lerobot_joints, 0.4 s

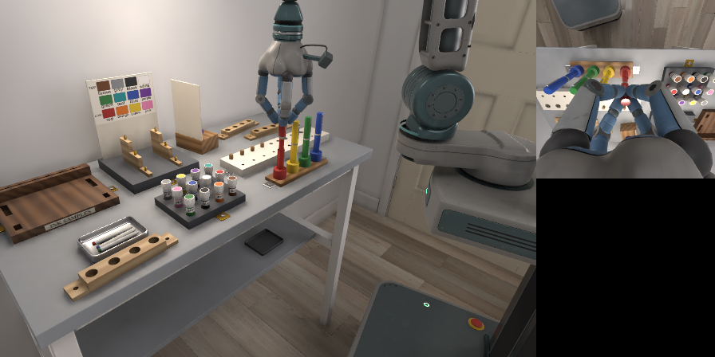R joints -23 -1 -1 113 0 69 -8, 497 188 162, 0 0 -100, 85 52 0, 9, tips 0 -14 156, 14 0 157, 0 14 157, -15 0 157. Torso joints 499. Base. Camera 173 850 408, 41 -77 -48, -87 -49 4
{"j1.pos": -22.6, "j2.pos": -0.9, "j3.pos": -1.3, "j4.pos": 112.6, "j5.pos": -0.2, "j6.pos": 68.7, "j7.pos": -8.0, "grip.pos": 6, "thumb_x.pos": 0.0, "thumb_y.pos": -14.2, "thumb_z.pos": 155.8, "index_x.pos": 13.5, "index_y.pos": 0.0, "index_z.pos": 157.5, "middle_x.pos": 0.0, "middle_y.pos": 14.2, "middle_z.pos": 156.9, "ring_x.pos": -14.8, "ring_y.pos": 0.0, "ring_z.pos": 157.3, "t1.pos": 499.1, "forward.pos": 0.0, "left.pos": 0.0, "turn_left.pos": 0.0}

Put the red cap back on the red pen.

{"j1.pos": -22.6, "j2.pos": -1.0, "j3.pos": -1.0, "j4.pos": 113.6, "j5.pos": -0.2, "j6.pos": 67.3, "j7.pos": -8.0, "grip.pos": 0, "thumb_x.pos": 0.0, "thumb_y.pos": 4.9, "thumb_z.pos": 144.7, "index_x.pos": -20.3, "index_y.pos": 0.0, "index_z.pos": 132.4, "middle_x.pos": 0.0, "middle_y.pos": -18.7, "middle_z.pos": 133.7, "ring_x.pos": 19.2, "ring_y.pos": 0.0, "ring_z.pos": 133.2, "t1.pos": 499.1, "forward.pos": 0.0, "left.pos": 0.0, "turn_left.pos": 0.0}
